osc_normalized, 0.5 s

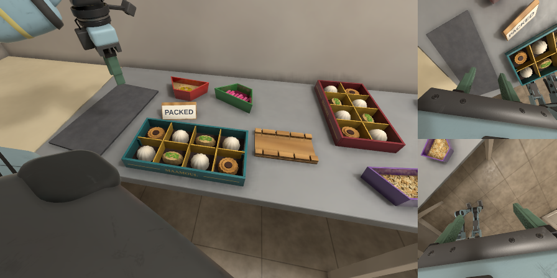R 396 -345 274, 0 0 -100, 0 -100 0, 110. L 425 511 155, 0 1 -100, -34 -94 -1, 51. Base. Camera 193 46 406, 55 39 -74, 58 -81 0

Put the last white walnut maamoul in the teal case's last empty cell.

done
